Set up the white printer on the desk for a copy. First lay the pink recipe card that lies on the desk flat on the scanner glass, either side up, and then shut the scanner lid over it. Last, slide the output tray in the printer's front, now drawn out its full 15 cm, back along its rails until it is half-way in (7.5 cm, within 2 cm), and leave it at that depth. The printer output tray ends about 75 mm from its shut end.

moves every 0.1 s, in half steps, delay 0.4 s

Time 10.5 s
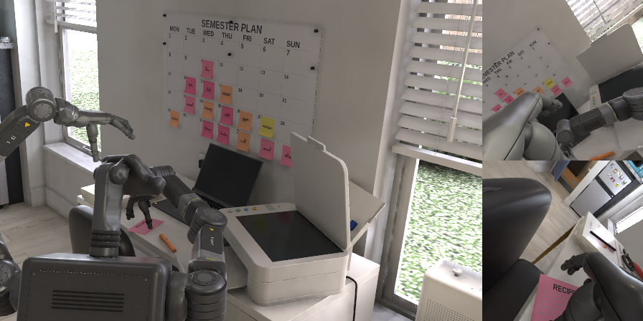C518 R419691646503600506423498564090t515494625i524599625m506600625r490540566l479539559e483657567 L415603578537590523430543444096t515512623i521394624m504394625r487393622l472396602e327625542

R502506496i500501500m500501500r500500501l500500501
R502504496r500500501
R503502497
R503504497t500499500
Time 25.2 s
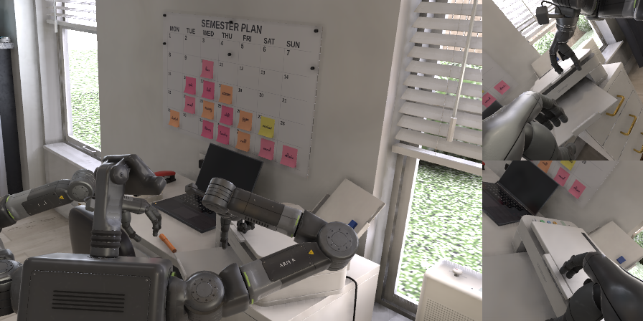C518 R502662566500598518551485585075t515502625i523592625m506592625r490540566l478539560e562638513 L442669566533594505408533479034t515476623i521428625m504426625r488425622l472423609e330658554

hold
hold
hold
hold
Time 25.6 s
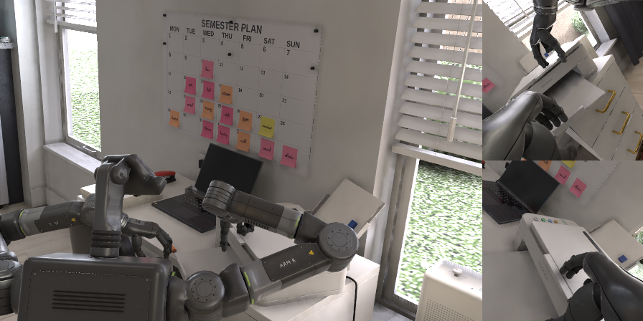C518 R501663566501598518551484585075t515502625i523592625m506592625r490540566l478539560e562638513 L449682564533594504408533480039t515480624i521426625m504426625r488425622l472423609e334665556

hold
Rm501499501 L496496501
L494496502
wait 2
Rm500499500
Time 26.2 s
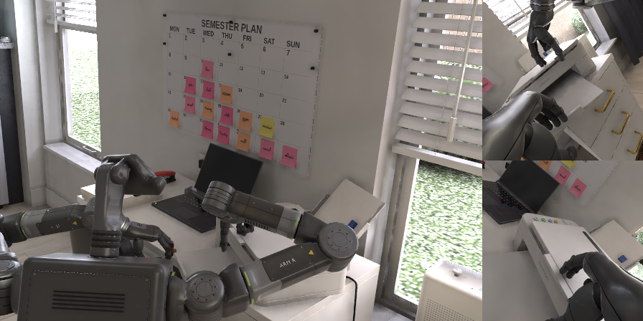C518 R501663566501598518551484585075t515502625i523592625m506592625r490540566l478539560e562638513 L449683563533594505408533480040t515481624i521426625m504426625r488425622l472423609e334665556

R499498498 L499500498
R499484498 L502510499
R499466498500500500500 L502524499
R499446498 L507538499
R502434499m500501500 L513546503
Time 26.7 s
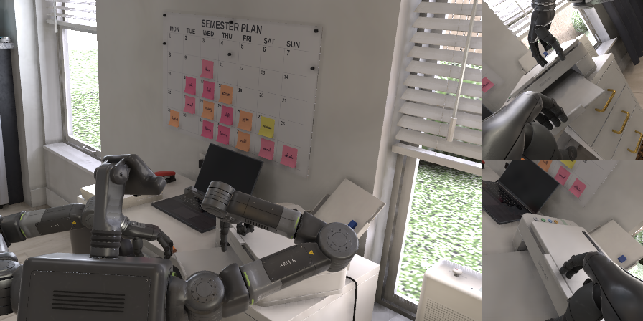C518 R501663566501598518551484585075t515502625i523592625m507592625r490540566l478539560e562638513 L448683564533594505408533480040t515481624i521426625m504426625r488425622l472423609e334665556

R516430500e496480493 L519534505
R534428503e500486482 L523514507
R552430504 L529500507
R563436508 L530498509
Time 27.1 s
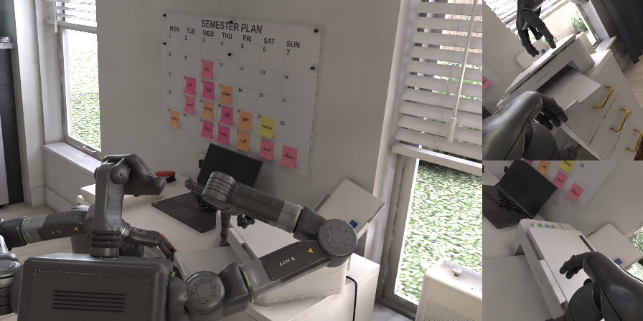C518 R502654566501598518551484585075t515502625i523592625m507591626r490540566l478539560e560635514 L450690564533594504408533480040t515481624i521426625m504426625r488425622l472423609e335669556

R572436509 L536498509
R572440509 L541498513m500498500e540494517
R559450506 L544498513
R542464504e501506502 L544498513m500498501
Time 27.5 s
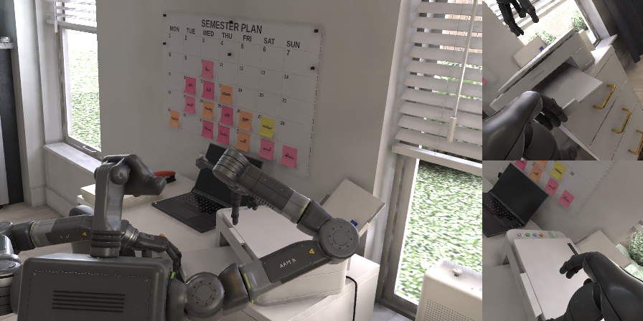C518 R512640568500598517550485585075t515502625i523592625m507592626r490540566l478539560e561634509 L456692567533594504408533480039t515481624i521426625m504427625r488425622l472423609e341671559

R521480501e499506508 L541498513m500498501
R506490501e501506507 L539498512m500497501
Re500500503 L530498509
L522498505
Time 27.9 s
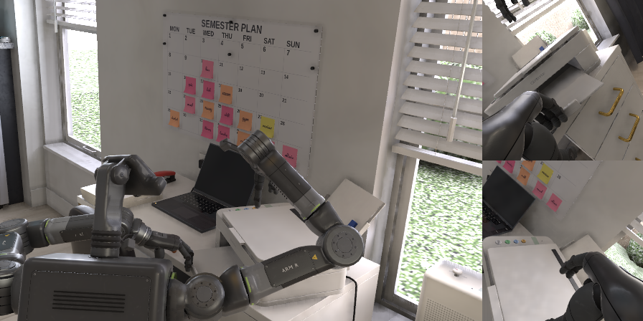C518 R525630571500598517551485585075t515502625i523592625m507592626r490540566l478539560e563635507 L465692570533594504408533480039t515481624i521426625m504427625r488425622l472423609e349670563

L511498501
hold
Lm499498500
hold
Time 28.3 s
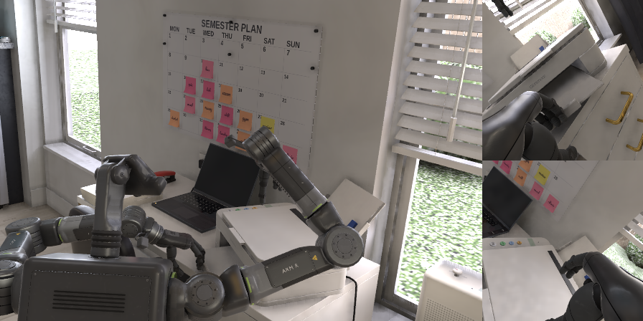C518 R526629571501598518551484585075t515502625i523592625m507592626r490540566l478539560e562636508 L472692573533594505408533480040t515481624i521426625m504426625r488425622l472423609e356669565

Lt500502500i500497500m499496500r500497500l500498500
L490496498t500508500i500491500m500490500r500492500l501494500
L478494495t500513500i500486500m500484500r500487500l500487499
L463488489t500515500i500485500m500483500r500486500l500486498
L456478484m500491500r500490500
R497498497 L453456484m501498500l500496499
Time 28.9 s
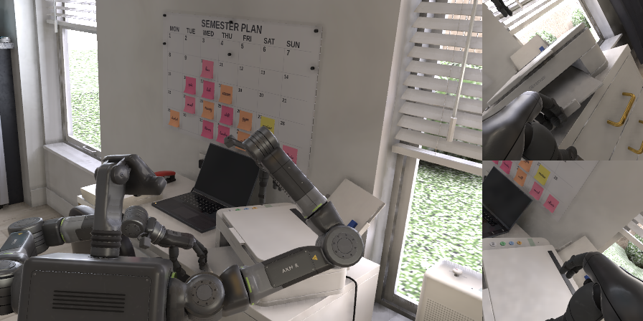C518 R526629571501598518551484585075t515502625i523592625m507592626r490540566l478539560e562636508 L472692573533594505408533480046t515483624i521423625m503421625r488422622l473421609e356669565

L457432486i500499500
L461418488
L466414487m500501500
L473430489
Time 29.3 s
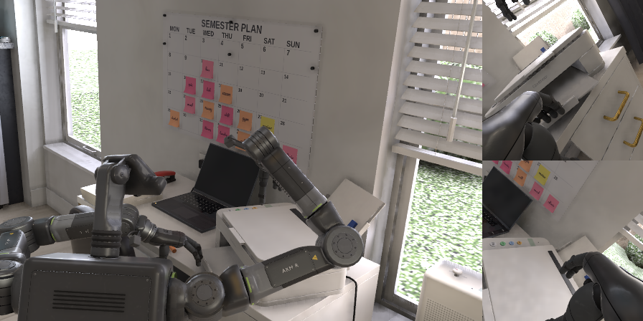C518 R526629571501598518551484585075t515502625i523592625m507592626r490540566l478539560e563636508 L464688570533594505408533479075t515497624i521408625m504407625r488408622l472407608e349667563

L481446492
L489470496
hold
hold
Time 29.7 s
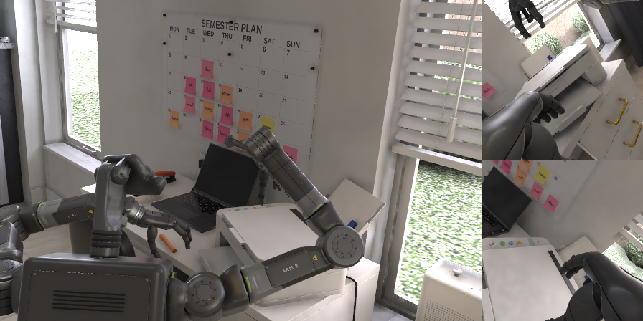C518 R526629571501598518551484585075t515502625i523592625m507592626r490540566l478539560e563636508 L457672567533594505408533480075t515498624i521408625m504408625r488408622l472407608e344658561

L499498498
hold
hold
hold
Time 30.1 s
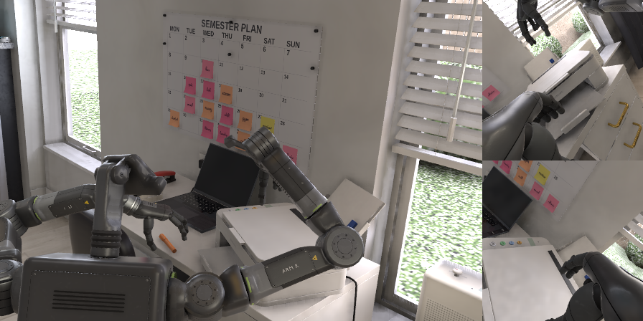C518 R526629571501598518551484585075t515502625i523592625m507592626r490540566l478539560e563636508 L456668567533594505408533480075t515498624i521408625m504408625r488408622l472407608e343656561

hold
hold
hold
hold
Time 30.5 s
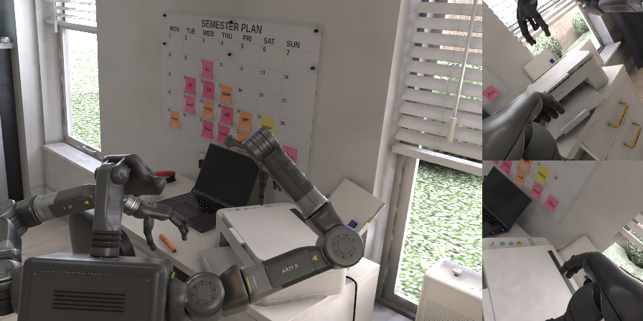C518 R526629571501598518551484585075t515502625i523592625m507592626r490540566l478539560e563636508 L456668567533594505408533480075t515498624i521408625m504408625r488408622l472407608e343656561

hold
hold
hold
hold
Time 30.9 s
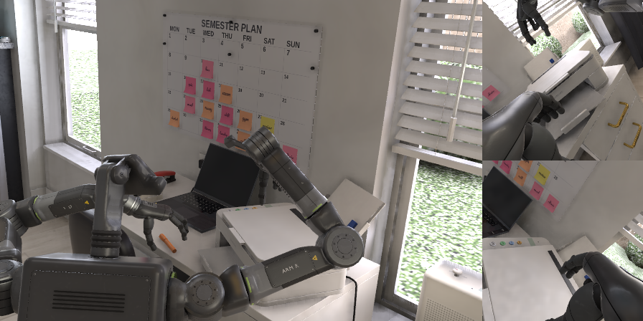C518 R526629571501598518551484585075t515502625i523592625m507592626r490540566l478539560e563636508 L456668567533594505408533480075t515498624i521408625m504408625r488408622l472407608e343656561

done
